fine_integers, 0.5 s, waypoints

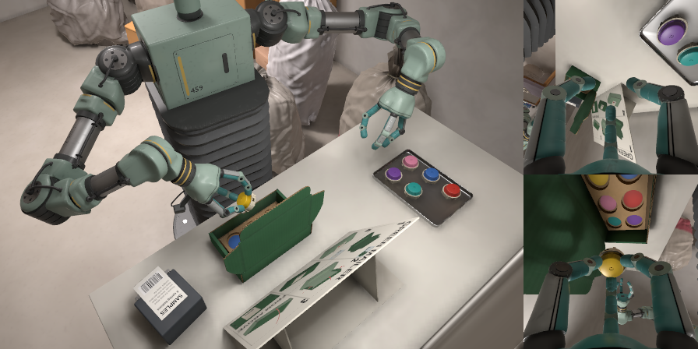R 446 -74 190, 25 64 -73, -86 49 14, 32, tips 0 -23 146, 22 12 146, -20 13 146. L 431 339 170, 12 -51 -85, 26 84 -47, 53, tips 0 34 146, 30 -17 147, -30 -17 147. Base. Camera 960 -227 937, -58 24 -78, 44 89 -5
44586,-7355,18956,-11906,21887,6423,3168,0,-2273,14631,2182,1200,14613,-2019,1276,14644,43143,33855,16980,3335,28345,-7663,5259,0,3447,14640,2977,-1680,14689,-2966,-1710,14689,0,0,0

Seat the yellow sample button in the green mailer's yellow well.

47390,-8605,14742,-12139,25466,2408,1668,100,-1234,14238,699,388,13920,-901,480,14132,45072,44288,11298,4025,29344,-1446,5272,0,3451,14638,2935,-1650,14685,-2976,-1706,14683,52,-6,-15
